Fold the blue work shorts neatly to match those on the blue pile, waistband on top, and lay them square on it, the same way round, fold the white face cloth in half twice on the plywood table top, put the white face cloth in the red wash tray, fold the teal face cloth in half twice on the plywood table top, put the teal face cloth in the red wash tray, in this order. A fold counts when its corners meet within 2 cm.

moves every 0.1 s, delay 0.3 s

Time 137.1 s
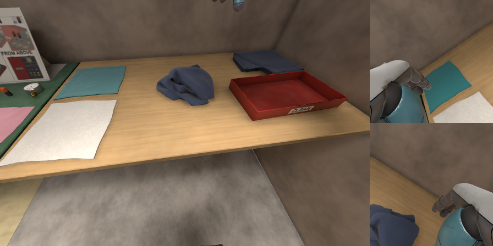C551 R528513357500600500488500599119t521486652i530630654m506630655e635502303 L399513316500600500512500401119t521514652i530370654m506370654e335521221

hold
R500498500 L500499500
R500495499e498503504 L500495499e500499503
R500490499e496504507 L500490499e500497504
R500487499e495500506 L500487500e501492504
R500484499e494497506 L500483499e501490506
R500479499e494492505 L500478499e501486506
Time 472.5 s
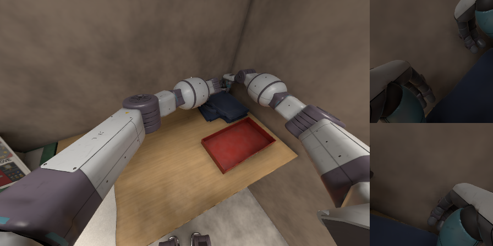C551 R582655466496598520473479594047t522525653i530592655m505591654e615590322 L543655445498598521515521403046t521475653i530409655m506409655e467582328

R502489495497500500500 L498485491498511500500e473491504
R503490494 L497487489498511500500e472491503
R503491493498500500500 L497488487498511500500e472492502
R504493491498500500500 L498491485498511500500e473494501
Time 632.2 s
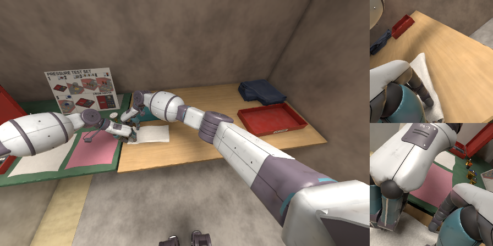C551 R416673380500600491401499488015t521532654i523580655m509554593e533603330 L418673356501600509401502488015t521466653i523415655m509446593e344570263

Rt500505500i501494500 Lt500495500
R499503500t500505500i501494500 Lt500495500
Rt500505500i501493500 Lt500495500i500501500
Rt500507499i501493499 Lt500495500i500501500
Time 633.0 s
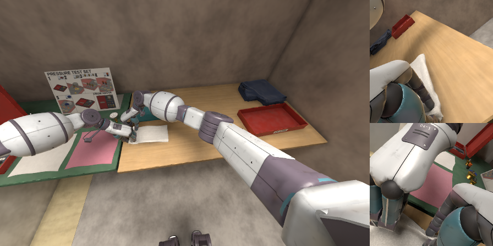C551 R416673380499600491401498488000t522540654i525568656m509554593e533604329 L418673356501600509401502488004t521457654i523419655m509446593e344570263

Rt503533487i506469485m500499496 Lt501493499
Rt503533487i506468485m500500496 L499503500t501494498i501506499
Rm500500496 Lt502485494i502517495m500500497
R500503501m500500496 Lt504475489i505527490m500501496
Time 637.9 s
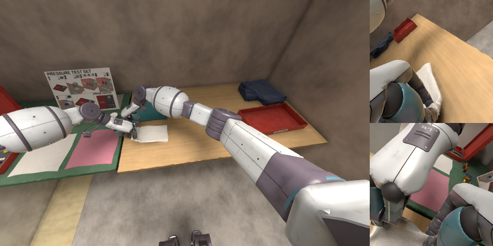C551 R421664379500600492401499488000t522544654i525565655m509556579e541602332 L423663356501600509401501489000t521444652i523422654m509445579e344567262

hold
hold
R502498500500500501500 L502499500e500496502
R506496500 L505497500
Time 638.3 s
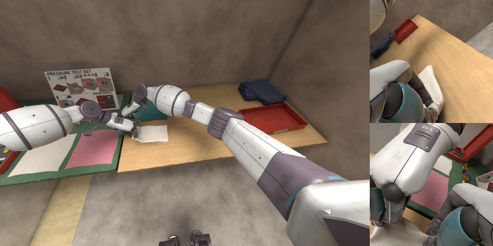C551 R423662379500600491401499489000t522544654i525565655m509556579e543601332 L424661357500600508401501489000t521444652i523422654m509445579e344567263

R510495501500500501500 L509494500500500501500
R512493501499500502500 L512493500500500502500
R515493501499500502500 L515493501
R516493501e519499502 L517494501500500501500
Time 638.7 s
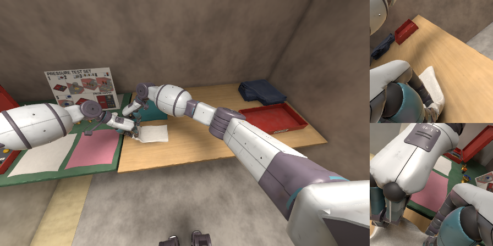C551 R424660380499600491401498489000t522544654i525565655m509556579e545601332 L426660357501600509401501489000t521444652i523422654m509445579e344566264

R517495501500500501500e519499501 L517495501500500502500
R517495501499500502500e519501499 L517495501500500502500
R518497501499500502500e518502498 L518496501500500502500
R518498501 L519498500499500502500
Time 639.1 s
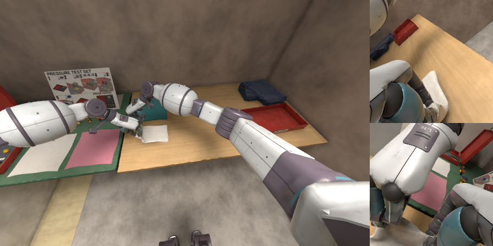C551 R430657380496600491401495489000t522544654i525565655m509556579e551602333 L432657357498600509401499488000t521444652i523422654m509445579e345565266

R519498502500500501500 L519498502499500502500
R518499502499500502500 L519498502500499502500
R519500502499500502500 L519499501500499502500
R518500501 L519499501500500502500e507497514
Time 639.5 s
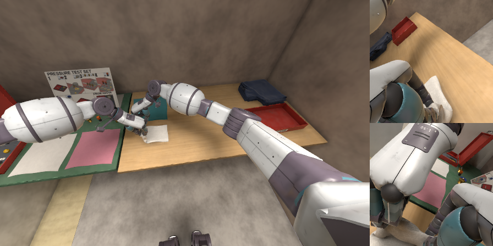C551 R438656381494599491401493489000t522544654i525565655m509556579e559602333 L439656358495600508401496488000t521444652i523422654m509445579e347564271

R519502501500500501500 L518502501500500502500
R518505501499500502500 L518505501500500502500
R518507502499500502500 L517506502
R516508501499500502500 L518507502500500501500
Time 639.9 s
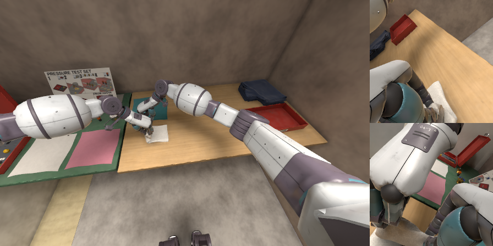C551 R446656381492599491401491489000t521544654i525565655m509556579e567604331 L447656358492599508401493488000t521444652i523422654m509445579e350563277

R515510501 L516509501500500502500
R515509501500500501500 L515509500
R513510501500500501500e511503495 L513510501500500501500
R511510501500500501500e509502496 L512511501500500501500
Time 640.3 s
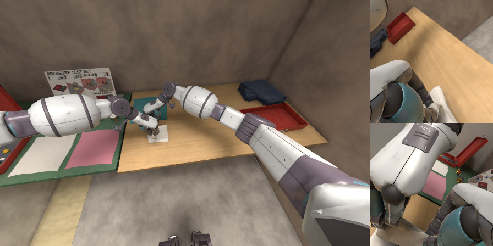C551 R453659382489599490401488489000t521544654i525565655m509556579e574607329 L455658359489599508401490488000t521444652i523422654m509445579e354565282

R508508501500500501500 L509509500500500501500
R506507500 L505507500
R503504500 L503503500
L501501500500500500500
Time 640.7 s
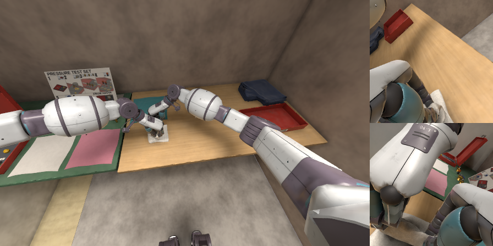C551 R458663382487599490402486489000t521544654i525565655m509556579e578608327 L460663359487599508401488488000t521444652i523422654m509445579e358567287

hold
hold
R500502500 L501501500
R501502501 L501502500
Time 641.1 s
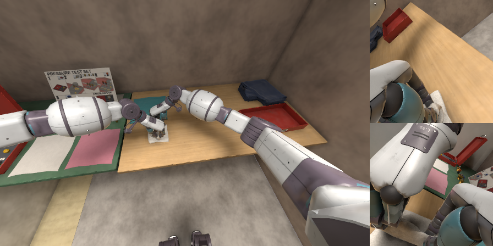C551 R459664382487599490402486489000t521544654i525565655m509556579e579609326 L461664359487599508401488488000t521444652i523422654m509445579e359568288

R502504501500500499500 L502504501
R503504501 L503505501e503500503
R504505501500500498500 L504505501500500499500e503500504
R505506501500500498500 L504505501
R504507501500500498500 L504507501500500499500
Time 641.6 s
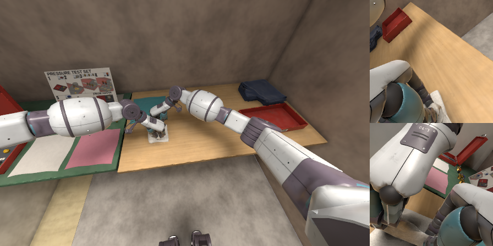C551 R460665382488599490401487489000t521544654i525565655m509556579e579609326 L461665359487599508401488488000t521444652i523422654m509445579e360569289

R504505502501500498500 L505506502500500498500
R504504502501500498500 L505505501500500498500
R504505501500500498500 L504505500500500498500
R504504501500499498500 L503504501
